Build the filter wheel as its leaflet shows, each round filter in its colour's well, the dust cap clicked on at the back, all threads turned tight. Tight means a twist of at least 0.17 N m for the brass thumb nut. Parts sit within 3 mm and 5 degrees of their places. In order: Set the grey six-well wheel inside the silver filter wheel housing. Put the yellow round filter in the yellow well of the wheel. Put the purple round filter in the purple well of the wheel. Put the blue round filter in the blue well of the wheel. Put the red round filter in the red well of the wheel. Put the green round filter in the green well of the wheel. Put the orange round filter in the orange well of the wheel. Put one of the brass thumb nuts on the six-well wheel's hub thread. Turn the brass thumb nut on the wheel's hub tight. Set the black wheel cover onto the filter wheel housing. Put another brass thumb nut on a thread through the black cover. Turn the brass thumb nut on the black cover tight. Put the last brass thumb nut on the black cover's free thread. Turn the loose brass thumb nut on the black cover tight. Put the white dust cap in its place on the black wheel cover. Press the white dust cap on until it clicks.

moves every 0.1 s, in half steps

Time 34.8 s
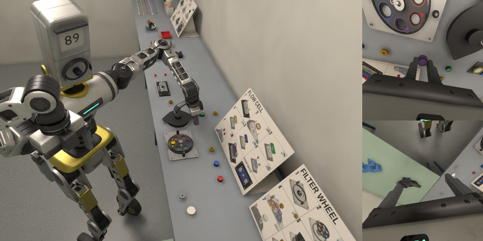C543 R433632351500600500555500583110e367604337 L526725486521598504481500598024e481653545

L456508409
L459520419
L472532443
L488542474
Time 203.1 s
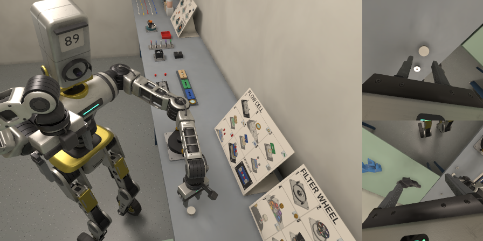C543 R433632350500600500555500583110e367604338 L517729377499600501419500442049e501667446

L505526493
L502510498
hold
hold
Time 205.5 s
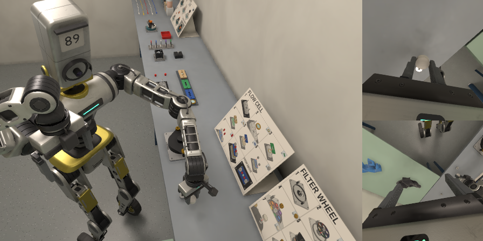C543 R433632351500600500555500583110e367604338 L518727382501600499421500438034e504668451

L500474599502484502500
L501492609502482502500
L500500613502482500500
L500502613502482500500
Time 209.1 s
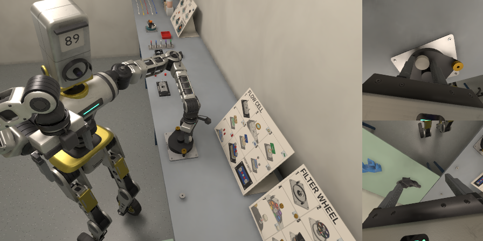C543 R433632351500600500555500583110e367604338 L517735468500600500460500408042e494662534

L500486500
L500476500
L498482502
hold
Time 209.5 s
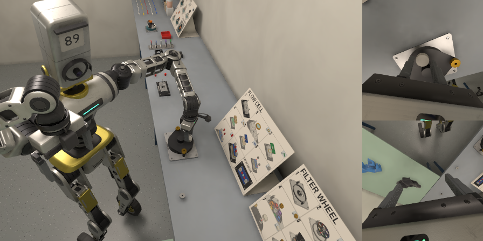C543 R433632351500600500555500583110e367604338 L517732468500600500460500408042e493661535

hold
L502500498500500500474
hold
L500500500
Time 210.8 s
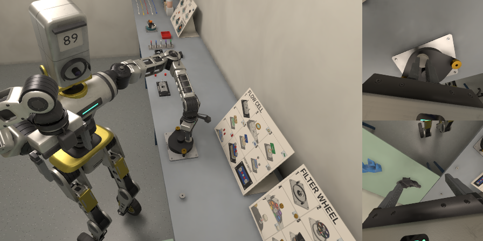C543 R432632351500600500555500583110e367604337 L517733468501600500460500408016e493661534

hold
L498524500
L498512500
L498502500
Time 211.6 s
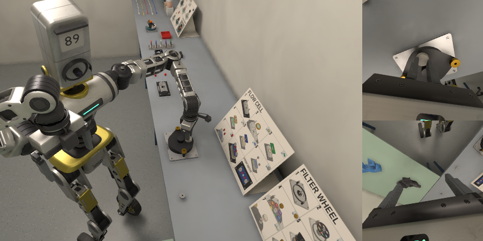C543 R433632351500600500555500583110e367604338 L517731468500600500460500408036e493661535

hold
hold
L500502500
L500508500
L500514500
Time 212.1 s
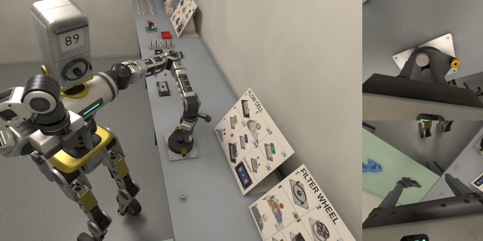C543 R433632351500600500555500583110e367604338 L517732468500600500460500409042e493661534

L500514500
L500512500
L500508500
hold
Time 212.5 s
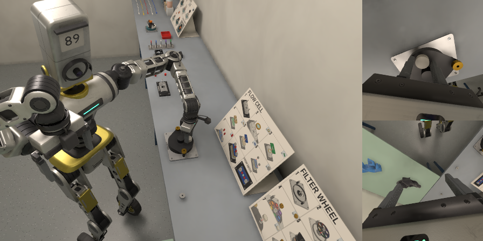C543 R433632351500600500555500583110e367604338 L517735468500600500460500408042e494662534

hold
L500500500500500500460
L500500500500500500460
L500500500500500500465
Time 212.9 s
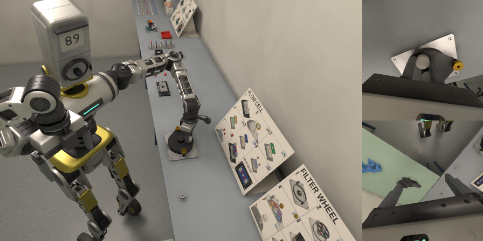C543 R433632351500600500555500583110e367604338 L517735468500600500460500408034e494662534

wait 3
L500498500
hold
L500496498
hold
hold
L500496500500500500510
L500496500498500500508
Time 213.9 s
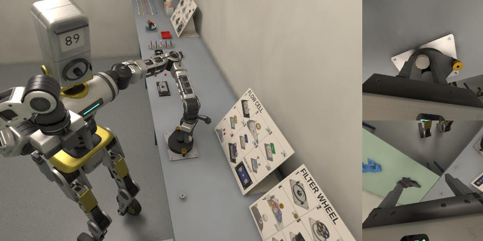C543 R433632351500600500555500583110e367604338 L517734468500600500460500408044e494662534

L500498500
hold
L500490500
L498470500
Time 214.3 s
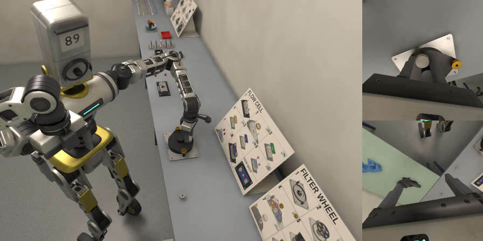C543 R433632351500600500555500583110e367604338 L517732468500600500460500408042e493661534

L490454488500500500528
L474448468e514490484
L459448450
L450452440
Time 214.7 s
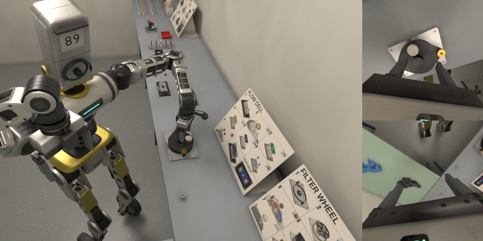C543 R433632351500600500555500583110e367604338 L510721460500600500460500408070e496660532

L448456438
L452458441
L459466450
L469474461
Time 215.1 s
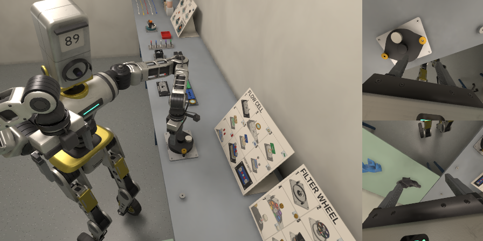C543 R433632350500600500555500583110e367604338 L500713448500600500460500408070e503660521

L481484477
L493492491
L498498498
hold
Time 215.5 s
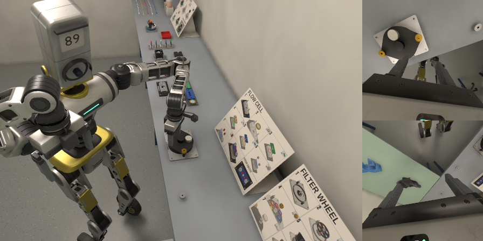C543 R433632351500600500555500583110e367604338 L499711446500600500460500408070e505660518

hold
hold
hold
hold
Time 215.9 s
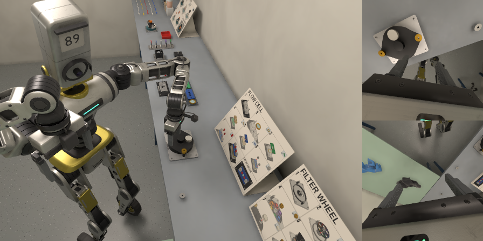C543 R433632351500600500555500583110e367604338 L499711446500600500460500408070e505660518

hold
hold
hold
hold
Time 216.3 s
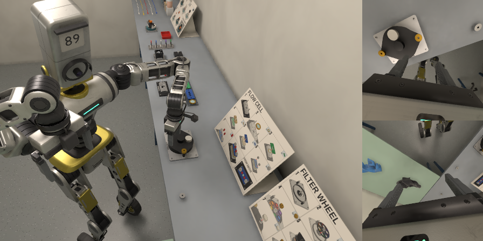C543 R433632351500600500555500583110e367604338 L499711446500600500460500408070e505660518

done
